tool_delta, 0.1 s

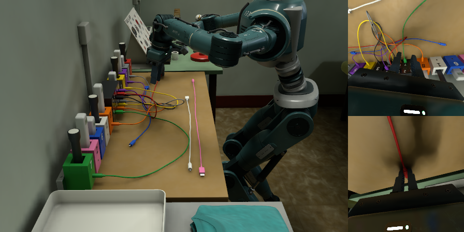R -79 620 1805, 4 94 34, -99 0 12, 10. L -76 459 1270, -19 98 8, -39 0 -92, 26. Base. Camera 638, -1 43 90, 100 2 0

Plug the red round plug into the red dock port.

R492500478499501498490 L500500499 B500500500
